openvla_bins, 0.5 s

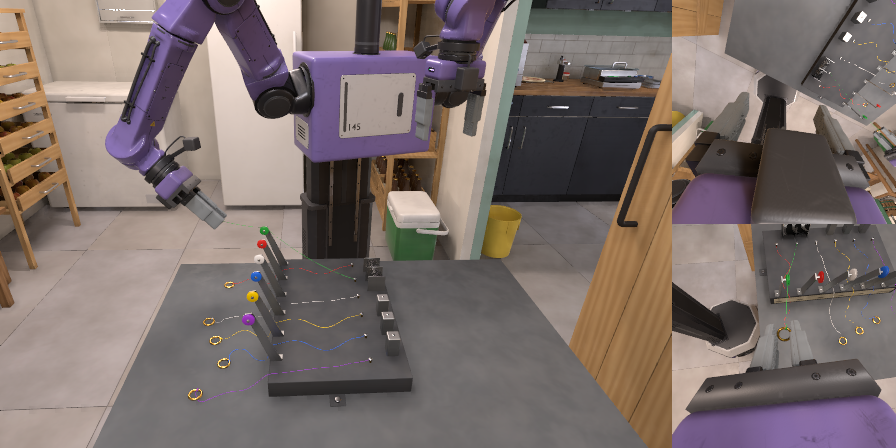R -244 -11 871, 70 67 26, 7 29 -95, 21. L 205 -173 790, -2 89 45, -93 14 -33, 94. Base. Camera 1376, 2 -89 -45

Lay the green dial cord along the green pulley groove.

169 176 152 128 128 128 44 128 128 128 128 128 128 255 128 128 128
